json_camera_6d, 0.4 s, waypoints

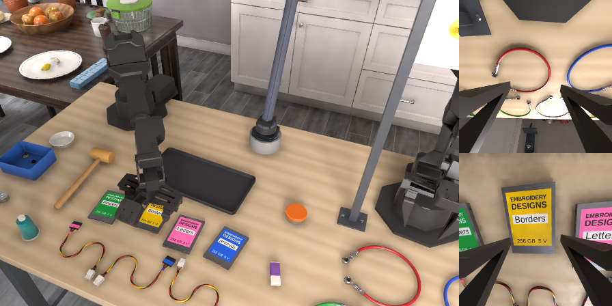R -193 155 927, -11 71 70, 93 33 -18, 66. L 412 160 787, -19 90 40, 87 34 -34, 66. Camera 1561, 0 -75 -66
{"right": {"position": [-0.193, 0.155, 0.927], "rotation": [0.357, -0.627, 0.693, 0.927, 0.327, -0.181], "gripper": 0.066}, "left": {"position": [0.412, 0.160, 0.787], "rotation": [0.445, -0.280, 0.851, 0.874, 0.341, -0.345], "gripper": 0.066}}

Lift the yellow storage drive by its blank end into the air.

{"right": {"position": [-0.193, 0.169, 0.935], "rotation": [0.350, -0.624, 0.699, 0.930, 0.323, -0.177], "gripper": 0.066}, "left": {"position": [0.411, 0.160, 0.787], "rotation": [0.445, -0.280, 0.851, 0.874, 0.341, -0.346], "gripper": 0.066}}
